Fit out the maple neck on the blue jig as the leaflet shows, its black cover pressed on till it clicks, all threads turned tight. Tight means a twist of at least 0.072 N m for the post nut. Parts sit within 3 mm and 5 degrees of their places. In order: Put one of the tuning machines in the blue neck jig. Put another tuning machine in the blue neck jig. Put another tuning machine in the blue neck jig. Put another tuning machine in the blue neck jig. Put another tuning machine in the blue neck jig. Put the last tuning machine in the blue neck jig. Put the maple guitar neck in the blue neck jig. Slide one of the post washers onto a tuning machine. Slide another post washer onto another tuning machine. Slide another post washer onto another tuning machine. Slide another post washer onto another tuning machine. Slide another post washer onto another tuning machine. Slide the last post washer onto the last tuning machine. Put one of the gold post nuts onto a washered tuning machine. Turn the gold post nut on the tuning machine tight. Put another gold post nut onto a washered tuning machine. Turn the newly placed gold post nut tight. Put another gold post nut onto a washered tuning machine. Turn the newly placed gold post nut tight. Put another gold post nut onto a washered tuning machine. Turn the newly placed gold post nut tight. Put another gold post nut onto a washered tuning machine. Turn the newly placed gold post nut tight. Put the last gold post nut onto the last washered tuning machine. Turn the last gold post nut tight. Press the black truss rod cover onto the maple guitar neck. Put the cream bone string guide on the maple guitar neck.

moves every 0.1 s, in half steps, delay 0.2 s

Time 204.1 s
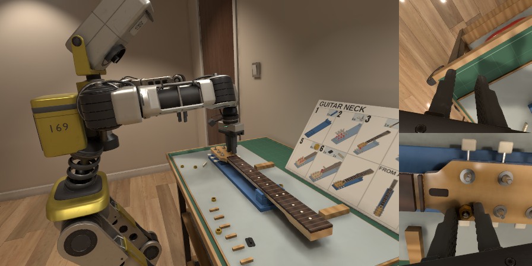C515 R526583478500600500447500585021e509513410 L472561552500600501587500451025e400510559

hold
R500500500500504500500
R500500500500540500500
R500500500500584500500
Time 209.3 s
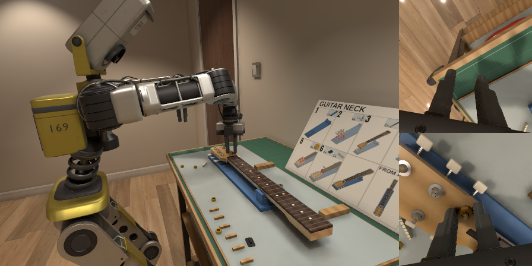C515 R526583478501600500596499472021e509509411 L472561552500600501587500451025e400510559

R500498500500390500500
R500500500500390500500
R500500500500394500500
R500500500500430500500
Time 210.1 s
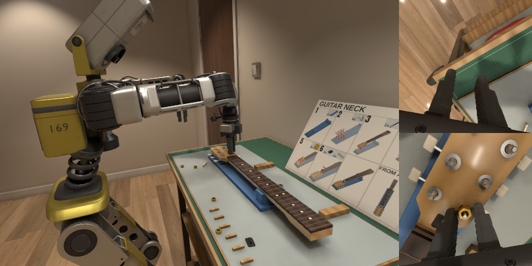C515 R526583479501600500547499588021e509511410 L472561552500600501587500451025e400510559

hold
hold
hold
R500500500500518500500
R500500500501560499500
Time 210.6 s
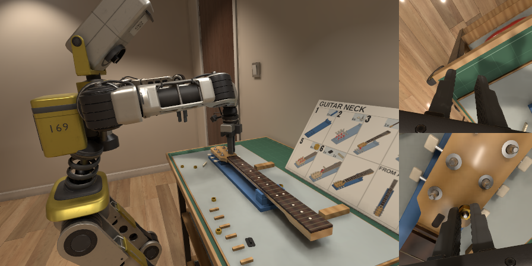C515 R526583478500600500546500589013e509511411 L472561552500600501587500451025e400510559

R500500500501594499500
R500500500500608500500
R500500500500610500500
R500500500500608500500e497486503
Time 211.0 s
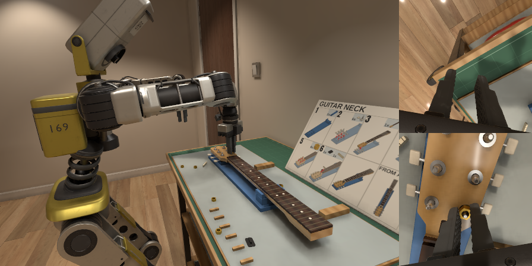C515 R526583478501600500578499563013e509511410 L472561552500600501587500451025e400510559

R500500500500608500500
R501500501500610500500
R501500501501610499500
R501500501501610499500
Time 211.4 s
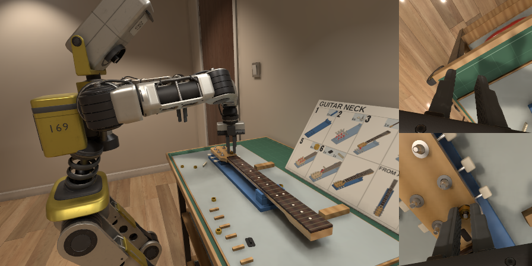C515 R526583478500600500599500484013e509509411 L472561552500600501587500451025e400510559

R501500501500610500500
R501500501500608500500
R501502501500608500500
R501502501499610499500e493484507
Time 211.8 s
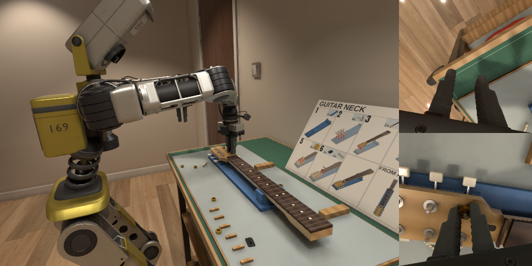C515 R526583478500600500553500415013e508507412 L472561552500600501587500451025e400510559

R500502500499610499500
R500502500500608500500
R500502500500610500500
R500502500500610500500
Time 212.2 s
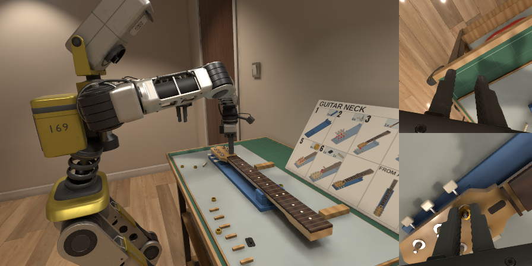C515 R526583478500600500473500404013e507504413 L472561552500600501587500451025e400510559

R500502500500594500500
R500502500500552500500
hold
hold
